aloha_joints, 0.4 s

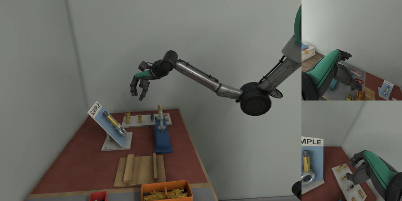R joints 22 22 15 99 -10 -74 40, 551 -511 162, 29 -16 -94, 56 -77 30, 28, tips 15 25 124, 24 68 125, 6 68 126, -10 40 66, -22 39 59. L joints 100 52 -38 131 71 -102 117, 393 118 569, 49 -63 -60, -82 -56 -8, 96, tips 15 12 123, 21 -106 124, 4 -106 125, -13 -107 122, -28 -104 102. Torso joints 308. Base. Camera 532 255 398, -4 -94 -33, -100 7 -7
[1.738, 0.916, -0.656, 2.284, 1.234, -1.779, 2.041, 1.00, 0.015, 0.012, 0.123, 0.021, -0.106, 0.124, 0.004, -0.106, 0.125, -0.013, -0.107, 0.122, -0.028, -0.104, 0.102, 0.380, 0.387, 0.259, 1.725, -0.183, -1.289, 0.692, 0.29, 0.015, 0.025, 0.124, 0.024, 0.068, 0.125, 0.006, 0.068, 0.126, -0.010, 0.040, 0.066, -0.022, 0.039, 0.059, 0.308, 0.000, 0.000, 0.000]

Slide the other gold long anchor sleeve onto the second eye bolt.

[1.738, 0.916, -0.654, 2.284, 1.235, -1.779, 2.041, 1.00, 0.015, 0.012, 0.123, 0.021, -0.106, 0.124, 0.004, -0.106, 0.125, -0.013, -0.107, 0.122, -0.028, -0.104, 0.102, 0.780, 0.449, 0.167, 1.050, -0.122, -1.229, 0.581, 0.29, 0.015, 0.026, 0.124, 0.024, 0.068, 0.125, 0.006, 0.068, 0.126, -0.010, 0.040, 0.066, -0.022, 0.039, 0.059, 0.308, 0.000, 0.000, 0.000]
